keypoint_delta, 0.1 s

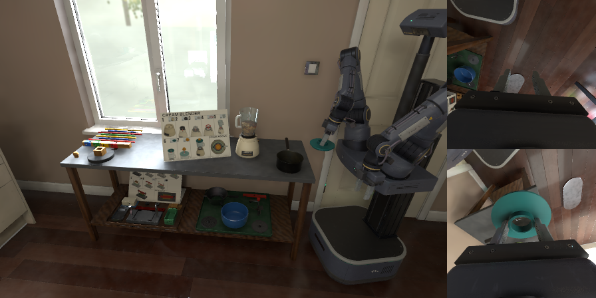R 532 604 1197, -23 97 11, -43 0 -90, 55. L 582 664 838, -3 100 -1, 21 0 -98, 46. Base. Camera 811, 0 48 88, 100 0 0

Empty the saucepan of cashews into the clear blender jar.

R500500500496500490505499509 L500500500 B502490558
